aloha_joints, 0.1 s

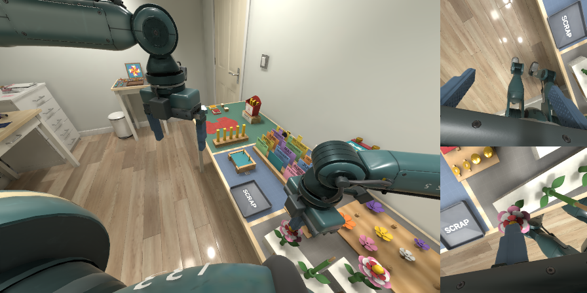R joints 99 34 -100 126 -87 82 -30, 331 -90 173, 0 -1 -100, -86 -50 1, 0. L joints -29 130 51 119 127 -85 54, 353 222 341, 0 0 -100, 0 -100 0, 110. Torso joints 430. Base. Camera 110 29 550, 74 27 -62, 34 -94 0
[-0.511, 2.271, 0.889, 2.077, 2.208, -1.481, 0.949, 1.00, 1.728, 0.594, -1.747, 2.190, -1.511, 1.431, -0.517, 0.00, 0.430, 0.000, 0.000, 0.000]

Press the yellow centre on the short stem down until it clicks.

[-0.512, 2.272, 0.889, 2.075, 2.208, -1.481, 0.948, 1.00, 1.718, 0.592, -1.754, 2.189, -1.524, 1.425, -0.516, 0.00, 0.430, 0.000, 0.000, 0.000]
